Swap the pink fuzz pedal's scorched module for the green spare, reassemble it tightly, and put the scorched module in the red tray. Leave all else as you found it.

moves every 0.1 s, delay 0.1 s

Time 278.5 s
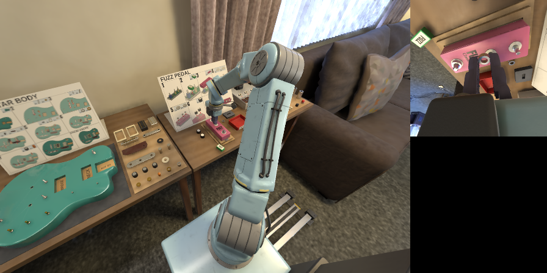C547 R513640406500600500467500594015e540541346

R486516485500547499500
R486517485500546499500
R487519485500546500500
R487521485500544500500
R488522486500541499500
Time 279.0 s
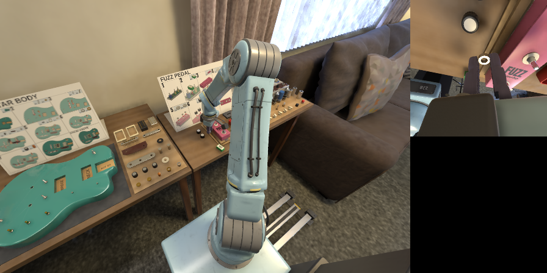C547 R505649398500600500552500585015e527539346

R490521490500532499500
R496516495500515500500
R500510498500505500500
R500504500
hold
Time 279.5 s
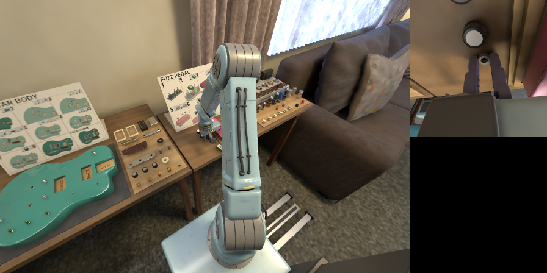C547 R501659394500600500584500553015e518541349

hold
R500501500499500500510
R500501500499500500509
hold
hold
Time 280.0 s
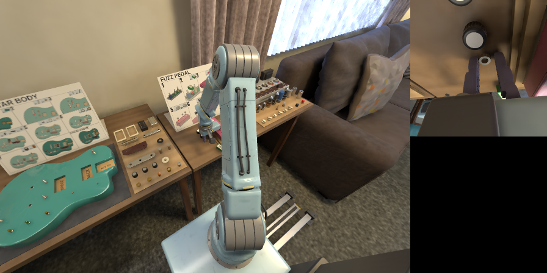C547 R501659394500600500585500553025e518542350

R500499500
R499493500501501500500
R500486499501504500500
R505480500500520500500
R512478503500538500504
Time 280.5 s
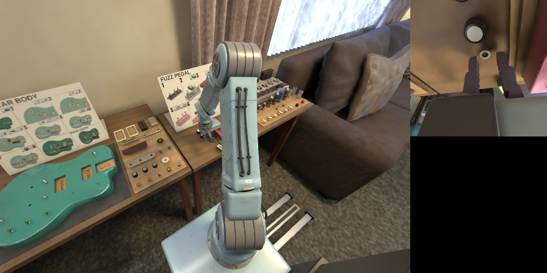C547 R501655394500600500588500547024e518540347

R515480504500547500500
R516484505499551500500
R516487505499554500500
R516489505500554499500
R516490504500553499500e494497495
